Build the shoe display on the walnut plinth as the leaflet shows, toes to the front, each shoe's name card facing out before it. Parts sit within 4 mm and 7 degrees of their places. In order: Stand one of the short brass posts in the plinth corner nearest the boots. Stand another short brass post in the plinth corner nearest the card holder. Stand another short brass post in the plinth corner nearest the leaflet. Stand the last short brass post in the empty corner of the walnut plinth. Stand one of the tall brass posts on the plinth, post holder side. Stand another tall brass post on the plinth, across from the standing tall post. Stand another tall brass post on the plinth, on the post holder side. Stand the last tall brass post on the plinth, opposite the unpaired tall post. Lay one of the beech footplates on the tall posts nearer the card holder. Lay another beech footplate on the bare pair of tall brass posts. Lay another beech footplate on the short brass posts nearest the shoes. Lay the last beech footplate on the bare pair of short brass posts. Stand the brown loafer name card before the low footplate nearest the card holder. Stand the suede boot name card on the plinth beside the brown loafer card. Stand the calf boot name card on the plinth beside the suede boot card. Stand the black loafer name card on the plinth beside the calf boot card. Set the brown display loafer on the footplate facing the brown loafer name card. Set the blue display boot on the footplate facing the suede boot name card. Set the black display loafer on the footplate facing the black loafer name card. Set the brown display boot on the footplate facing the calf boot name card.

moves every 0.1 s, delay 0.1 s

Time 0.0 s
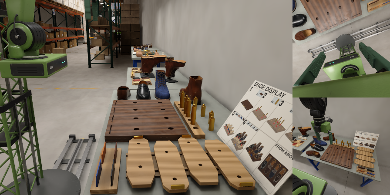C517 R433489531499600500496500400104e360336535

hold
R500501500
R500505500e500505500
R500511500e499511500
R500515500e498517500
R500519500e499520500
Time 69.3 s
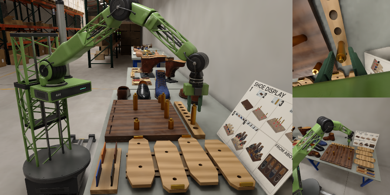C517 R559598508500600500600500508040e471474553

hold
hold
R500500500500500500476
hold
hold
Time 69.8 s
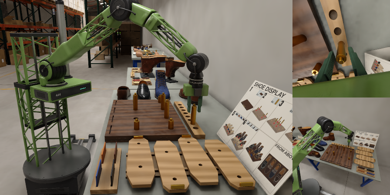C517 R559598508500600500600500508032e471474553

hold
hold
hold
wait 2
R500494500
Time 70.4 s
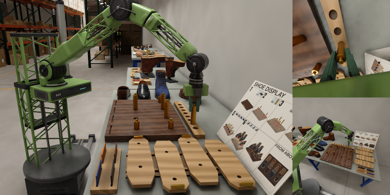C517 R559598508500600500600500508024e471474553

R500486500
R500473500
R498462500
R491454501
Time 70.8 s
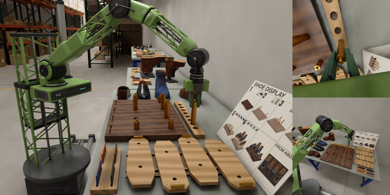C517 R558588508500600500600500508024e468468554

R484453502
R474457504
R464464505
R456475506
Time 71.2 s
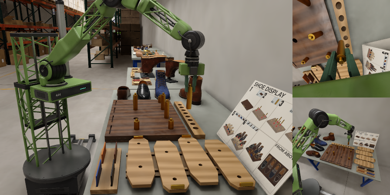C517 R548570510500600500600500508024e457453558

R452485506
R449493507
R448497507
R448499507
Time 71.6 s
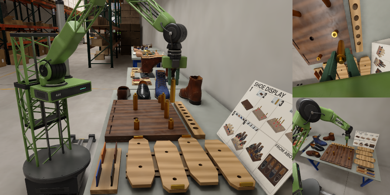C517 R526566513501600500600499508024e443438561

R448501507
R448504507
R450509507
R453518506
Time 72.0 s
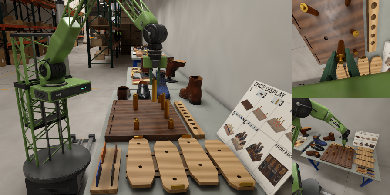C517 R504568515501600500600499508024e431428562

R458527506
R465534505
R472535504
R483527503
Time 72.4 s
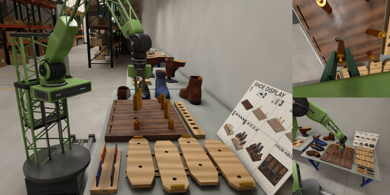C517 R488582518500600500600500508024e428428559

R492517501
R498508500
hold
hold
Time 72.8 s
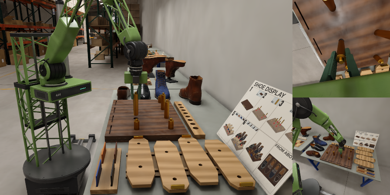C517 R486586518500600500600500508024e430430557

hold
R500506500
R500512500
R500513500
R500509500
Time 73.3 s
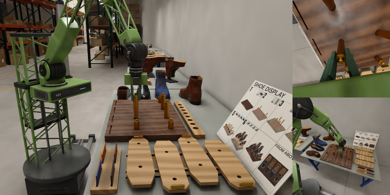C517 R486590518500600500600500508024e432432556

R500510500
R500514500
R500514500
R500511500
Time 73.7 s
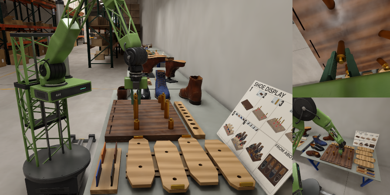C517 R486595518500600500600500508024e435435554

R500506500
hold
hold
hold
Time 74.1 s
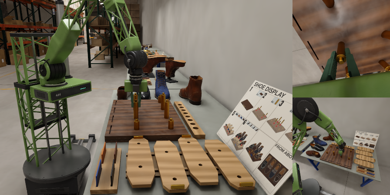C517 R486597518500600500600500508024e436436553

R500501500500500500540
R500501500500500500540
R500501500500500500540
R500500500500500500540
R500500500500500500540
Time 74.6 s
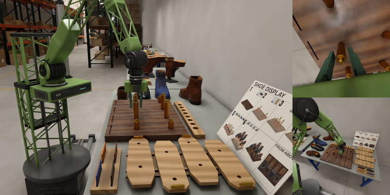C517 R486597518500600500600500508052e436436553

R500500500500500500536
hold
hold
R500499500
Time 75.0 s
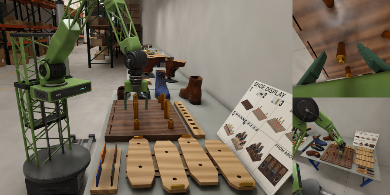C517 R486597518500600500600500508096e436436553

R500494500
R500487500
R500475500
R500467499
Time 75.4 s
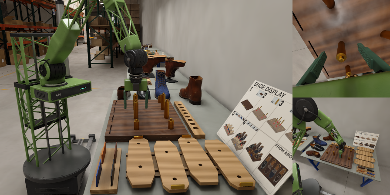C517 R486593518500600500600500508096e433433555

R500470498
R500479494
R501490483
R502496471
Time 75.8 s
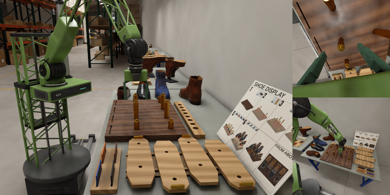C517 R486582516500600500600500508096e427429557

R504501459
R504500452
R504500447
R505500446
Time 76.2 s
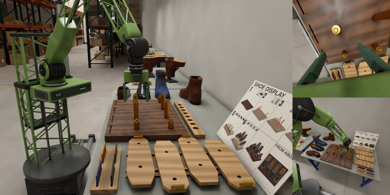C517 R488582498500600501600500508096e428435546

R505501447
R504501447
R504500447
R504500447
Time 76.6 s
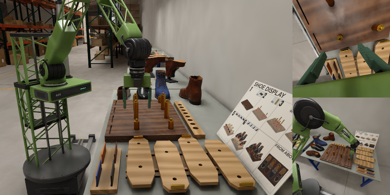C517 R490582472500600501600500508096e428443533

R504500447
R505502447
R505505447
R504510449
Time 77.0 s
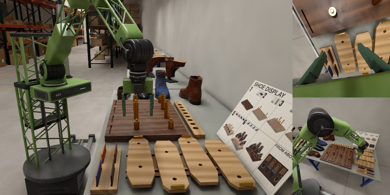C517 R492582452500600501600500508096e429454520

R503521453
R504531460
R503538471
R502539482
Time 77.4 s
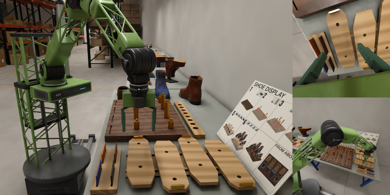C517 R494592433500600501600500508096e432470507

R501530491
R500519497
R499508500
hold
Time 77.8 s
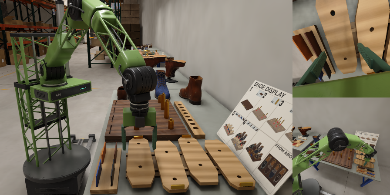C517 R494603429500600501600500508096e434476504

R500500500
hold
hold
hold
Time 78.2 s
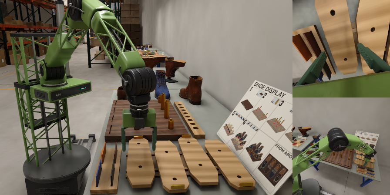C517 R494604429500600500600500508096e434476504

R500506500
R501513499
R501517499
R500516500
R500515500
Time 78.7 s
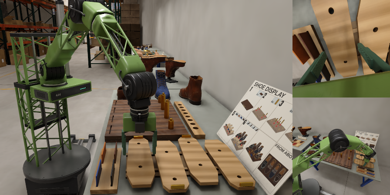C517 R494609429500600500600500508096e435480502

R500514500
R500511500
R500507500
R500504500
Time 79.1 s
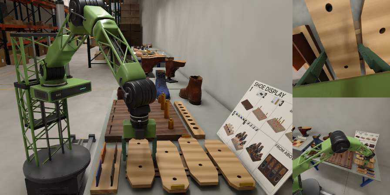C517 R494614429500600500600500508096e436483501

hold
hold
R500500500500500500482
hold
hold
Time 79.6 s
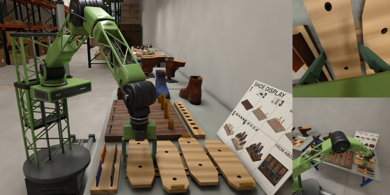C517 R494615429500600500600500508093e436483501

hold
hold
hold
hold
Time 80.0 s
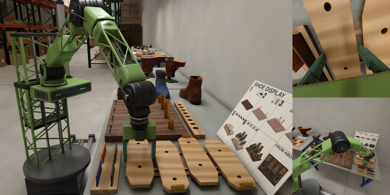C517 R494615429500600500600500508089e436483501

hold
R500494500
R500485501
R500471503500502500500
R500460506500504500500
R501453513500507500500
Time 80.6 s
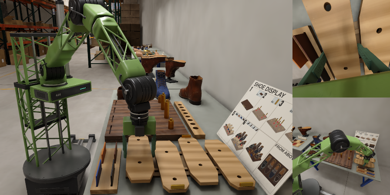C517 R494604430500600500600500505089e434476504

R502451521500510500500
R503454528500513500500
R503460533500516500500
R503471535500517500500
